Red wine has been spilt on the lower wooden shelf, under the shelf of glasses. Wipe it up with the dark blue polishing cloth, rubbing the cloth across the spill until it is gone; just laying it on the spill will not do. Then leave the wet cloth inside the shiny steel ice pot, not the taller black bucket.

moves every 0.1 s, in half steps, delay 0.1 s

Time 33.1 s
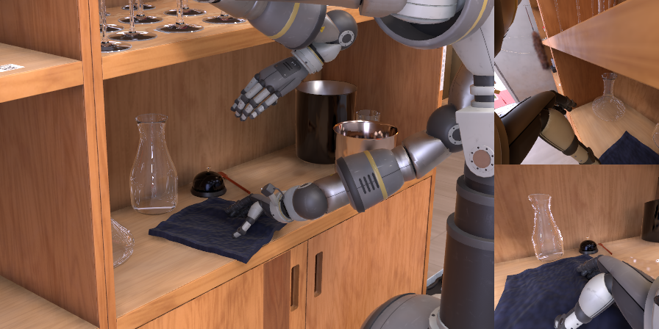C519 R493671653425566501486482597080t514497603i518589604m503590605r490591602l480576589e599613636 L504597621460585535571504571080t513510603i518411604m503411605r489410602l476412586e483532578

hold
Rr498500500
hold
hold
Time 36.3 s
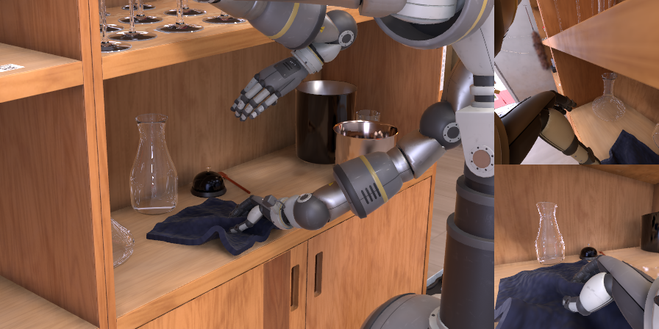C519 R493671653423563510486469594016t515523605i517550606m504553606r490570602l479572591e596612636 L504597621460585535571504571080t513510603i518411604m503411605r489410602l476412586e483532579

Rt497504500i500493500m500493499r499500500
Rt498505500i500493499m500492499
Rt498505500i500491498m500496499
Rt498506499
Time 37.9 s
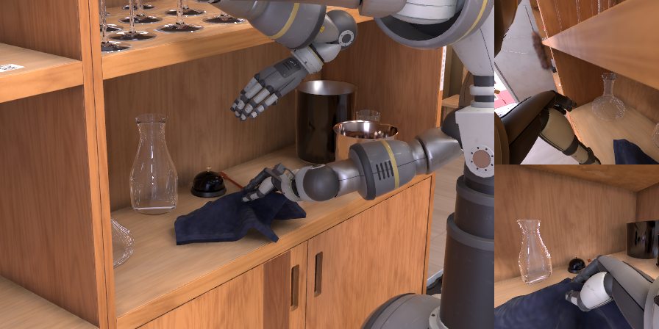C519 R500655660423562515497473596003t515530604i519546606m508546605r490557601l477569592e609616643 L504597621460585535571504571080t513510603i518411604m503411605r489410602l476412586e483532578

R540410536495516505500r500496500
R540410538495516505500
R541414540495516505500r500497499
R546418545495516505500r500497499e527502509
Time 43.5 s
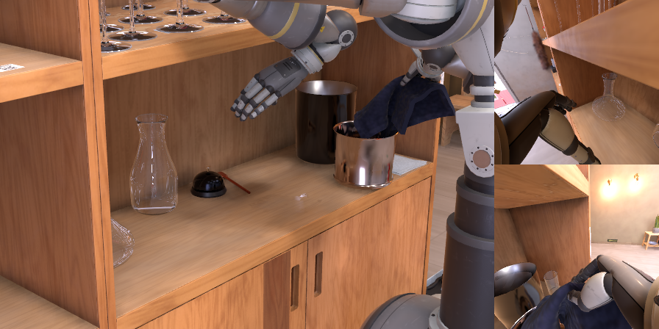C519 R594612726450570551565492575003t513532603i519546607m508548606r490543600l477569592e674603661 L504597621460585535571504571080t513510603i518411604m503411605r489410602l476412586e483532578

R463536523474502481500e434522546
R441542526473502484500e415526546
R436542522474500489500e416522535
R442536515478500496500e431518525
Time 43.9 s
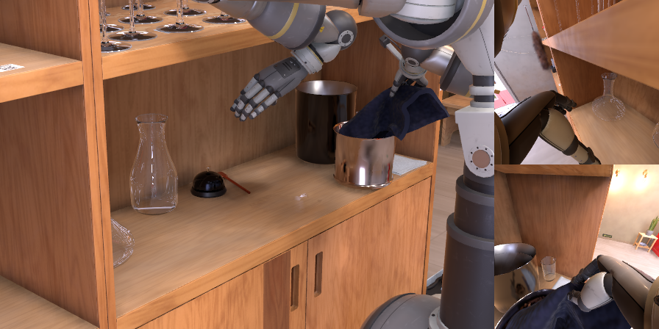C519 R585621731460585535565499576003t513532603i519546607m508548606r490543600l477569592e658608670 L504597621460585535571504571080t513510603i518411604m503411605r489410602l476412586e483532579

R454530510484500500500
R465524507489500501500
R476514506494500500500
R487506501
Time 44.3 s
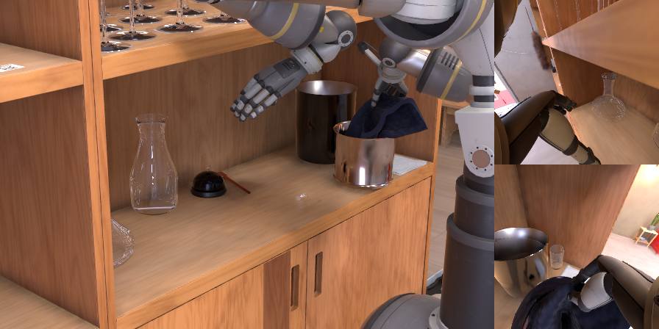C519 R577626732461588528566506575003t513532603i519546606m508548606r490543600l477569592e650609672 L504597621460585535571504571080t513510603i518411604m503411605r489410602l476412586e483532579

R496502501498498499500
hold
hold
hold
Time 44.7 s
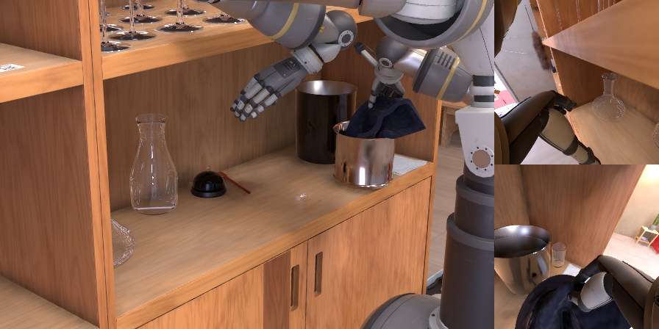C519 R576627732461588526565507576003t513532603i519546606m508548606r490543600l477569592e649610673 L504597621460585535571504571080t513510603i518411604m503411605r489410602l476412586e483532578

R491510504496500501500
R479522509491500502500
R467538514485500502500
R463550515479498501500
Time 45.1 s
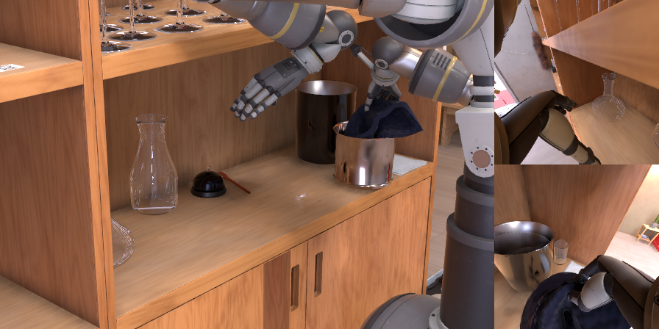C519 R573630733460589522565510575003t512532603i519546606m508548606r490543600l477569592e646610673 L504597621460585535571504571080t513510603i518411604m503411605r489410602l476412586e483532579

R468558512474498497500t507538475
R476564506472496495500e463498515
R483568502477496494500e474498512
R489570501483496495500
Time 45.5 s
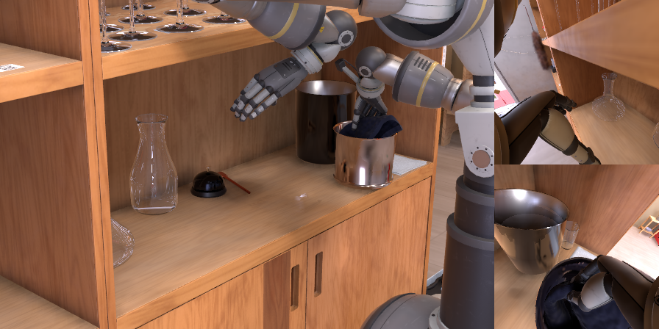C519 R567643735462592505564523573003t512532604i519545606m508548606r490543600l477569592e637611675 L504597621460585535571504571080t513510603i518411604m503411605r489410602l476412586e483532579

R494572500490498497500
R498570499
R501560498
R500546500
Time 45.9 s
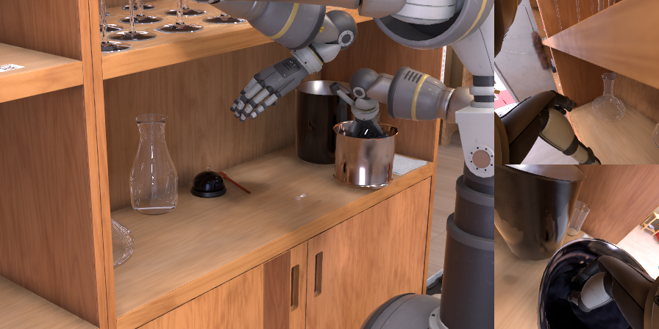C519 R566658734464593498564526573003t512532604i519545606m508548606r490543600l477569592e634611674 L504597621460585535571504571080t513510603i518411604m503411605r489410602l476412586e483532579

R500534500
R500524500
R500514500
hold
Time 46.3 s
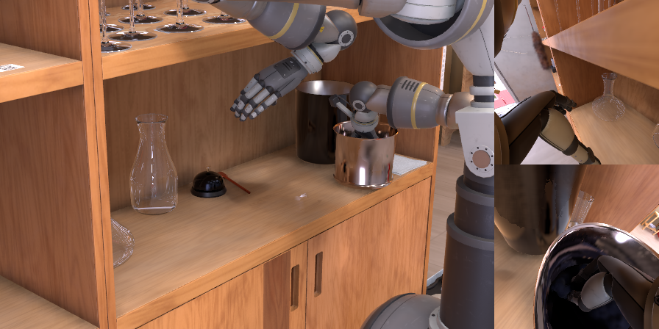C519 R566664735464593499564526573002t512532604i519545606m508548606r490543600l477569592e632612673 L504597621460585535571504571080t513510603i518411604m503411605r489410602l476412586e483532579

hold
hold
hold
hold
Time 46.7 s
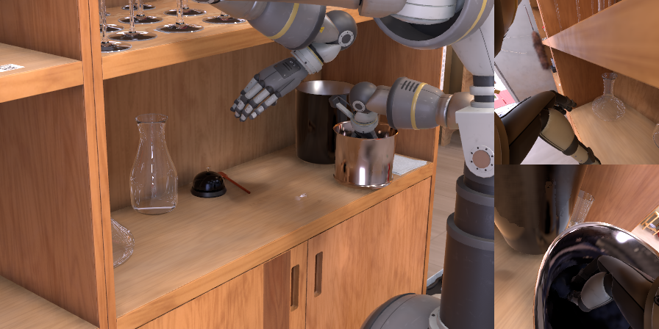C519 R566665735464593499564526573002t512532604i519545606m508548606r490543600l477569592e632612673 L504597621460585535571504571080t513510603i518411604m503411605r489410602l476412586e483532579

hold
hold
hold
hold
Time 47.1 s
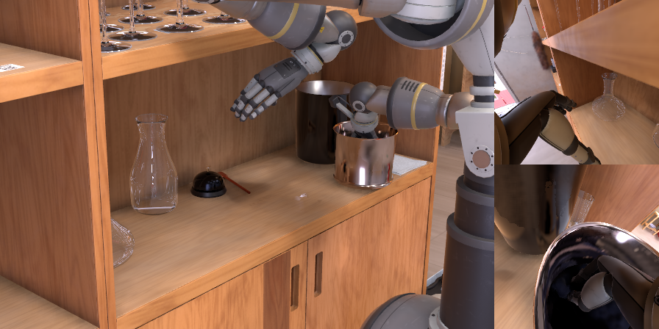C519 R566665735464593499564526573002t512532604i519545606m508548606r490543600l477569592e632612673 L504597621460585535571504571080t513510603i518411604m503411605r489410602l476412586e483532579

hold
hold
hold
hold
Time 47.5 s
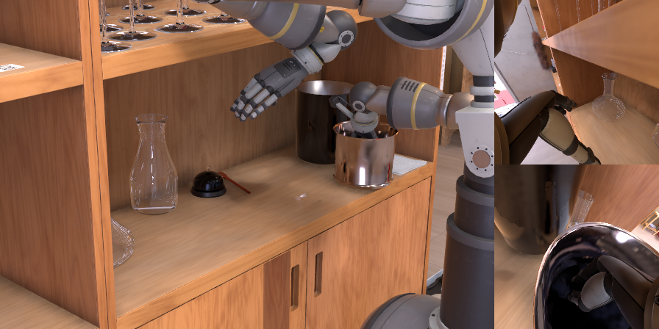C519 R566665735464593499564526573002t512532604i519545606m508548606r490543600l477569592e632612673 L504597621460585535571504571080t513510603i518411604m503411605r489410602l476412586e483532579

hold
hold
hold
hold
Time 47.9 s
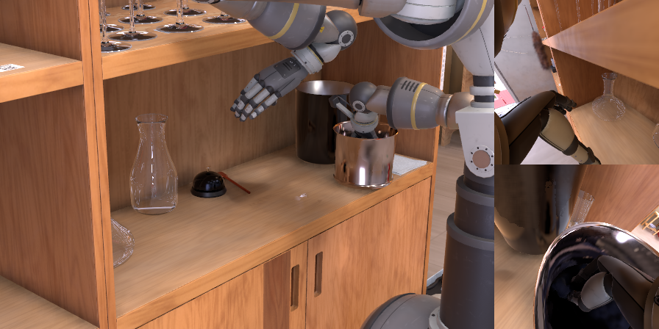C519 R566665735464593499564526573002t512532604i519545606m508548606r490543600l477569592e632612673 L504597621460585535571504571080t513510603i518411604m503411605r489410602l476412586e483532579

hold
R500500500
hold
hold
